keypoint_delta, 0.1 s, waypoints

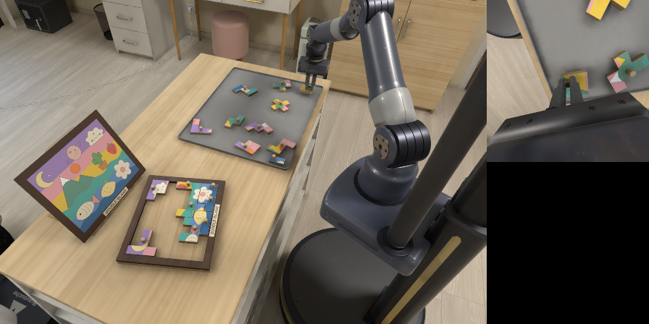R 270 801 1189, 0 100 0, -95 0 31, 11. Base. Camera 1645, 0 72 69, 100 0 0

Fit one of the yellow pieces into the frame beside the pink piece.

R495474492490499503510499496 B500500500
